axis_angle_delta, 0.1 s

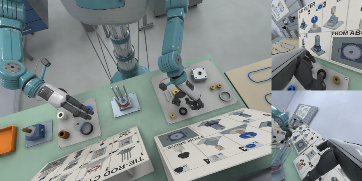R 524 -1 203, 4 47 -88, 44 78 44, 96, tips 15 -12 123, 21 106 124, 4 106 125. L 433 375 45, 38 -7 -92, -18 -98 0, 29, tips 16 -16 107, 16 -77 107, 6 -43 74. Base. Camera 658 256 669, -42 -15 -90, -14 99 -10

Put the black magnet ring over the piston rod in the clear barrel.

right position: 0.0 0.0 0.0; thumb: 0.0 0.0 0.0; index: 0.0 0.0 0.0; middle: 0.0 0.0 0.0
left position: 0.0 0.1 -0.7; rotation: 0.47 0.12 -0.87 0.1; gripper: 2.9; thumb: 0.0 0.0 0.0; index: 0.0 0.0 0.0; middle: 0.0 0.0 0.0
base: 0.0 0.0 0.0
